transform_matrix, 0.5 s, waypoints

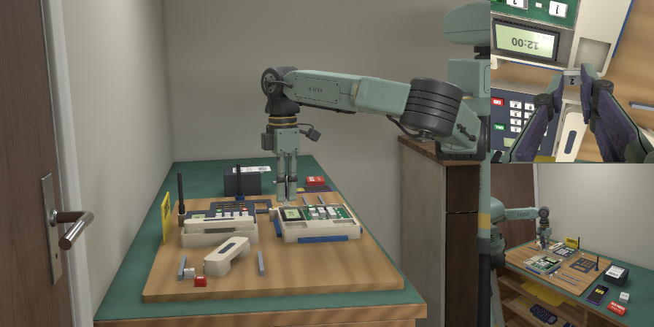R 640 43 115, 1 1 -100, -19 98 1, 19. Base. Camera 745 1412 436, -1 -98 -18, -100 2 -5
matrix: -0.981 -0.194 0.014 0.640 -0.194 0.981 0.009 0.043 -0.015 0.006 -1.000 0.115; gripper: 0.019
base: 0.000 0.000 0.000

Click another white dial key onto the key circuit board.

matrix: -1.000 -0.005 0.003 0.570 -0.005 1.000 -0.003 -0.017 -0.003 -0.003 -1.000 0.087; gripper: 0.015
